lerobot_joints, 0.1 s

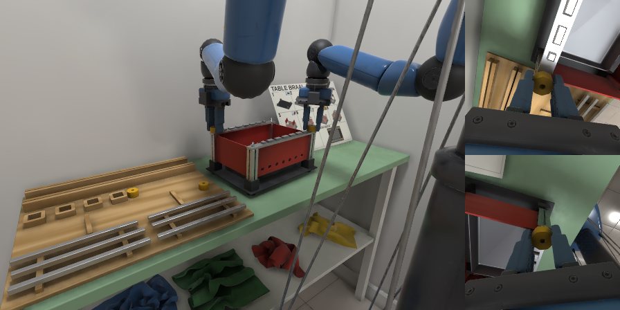R joints -17 2 104 0 -106 -121, 432 -109 158, 0 0 -100, -67 -74 0, 29. L joints -2 12 92 0 -104 121, 508 198 158, -1 0 -100, -88 -47 1, 28. Torso joints 845. Base. Camera -263 379 362, 89 -28 -35, -30 -95 0
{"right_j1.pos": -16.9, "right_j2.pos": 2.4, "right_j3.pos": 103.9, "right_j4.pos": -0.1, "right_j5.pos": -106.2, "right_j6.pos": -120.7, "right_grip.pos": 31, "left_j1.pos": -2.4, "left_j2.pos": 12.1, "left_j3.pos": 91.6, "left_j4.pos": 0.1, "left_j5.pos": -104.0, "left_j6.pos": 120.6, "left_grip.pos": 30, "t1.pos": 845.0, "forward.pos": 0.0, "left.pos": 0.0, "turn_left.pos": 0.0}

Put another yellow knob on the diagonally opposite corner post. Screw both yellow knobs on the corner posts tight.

{"right_j1.pos": -16.9, "right_j2.pos": 2.5, "right_j3.pos": 103.7, "right_j4.pos": -0.1, "right_j5.pos": -106.2, "right_j6.pos": -94.7, "right_grip.pos": 0, "left_j1.pos": -2.5, "left_j2.pos": 11.8, "left_j3.pos": 91.9, "left_j4.pos": -0.2, "left_j5.pos": -103.6, "left_j6.pos": 94.7, "left_grip.pos": 0, "t1.pos": 845.0, "forward.pos": 0.0, "left.pos": -0.1, "turn_left.pos": 0.0}
